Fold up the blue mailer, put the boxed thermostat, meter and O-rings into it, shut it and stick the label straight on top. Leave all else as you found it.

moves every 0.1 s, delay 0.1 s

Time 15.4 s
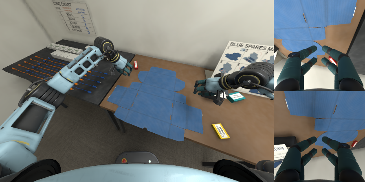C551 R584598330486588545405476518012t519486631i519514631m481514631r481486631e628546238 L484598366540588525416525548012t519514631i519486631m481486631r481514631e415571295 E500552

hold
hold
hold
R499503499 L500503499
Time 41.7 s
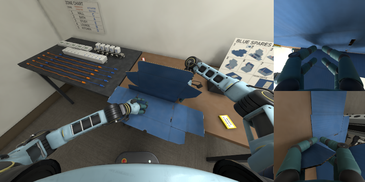C551 R564621330476581446470441425005t518489630i519509630m481506628r481490630e602569288 L510624322566553553432514572012t519514630i519486631m481486631r481514631e405604261 E500552

Rt500499500m500506502 Lt506514504
Ri500502500r500498500
hold
R499500500
hold
Rt500499501 Lt506515504
hold
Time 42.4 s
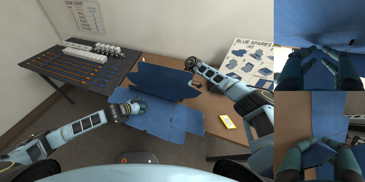C551 R564621330476581446470441425009t518488630i519512630m481507628r481488630e602569288 L510624322566553553432514572012t519514631i519486631m481486631r481514631e405604261 E500552

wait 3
R499500500500501500500
R500501500497507502500
R502501501495514505500
R503501501493519507500
R504502501492520507500m500505502
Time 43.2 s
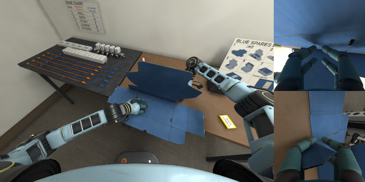C551 R564621330470579446466438429010t518487631i519513630m481508629r481488630e603569288 L510624322566553553432514572012t519514631i519486631m481486631r481514631e405604261 E500552

R504502501491521507500
R504502501491521507500
R504501501492521508500
R504501501492521508500
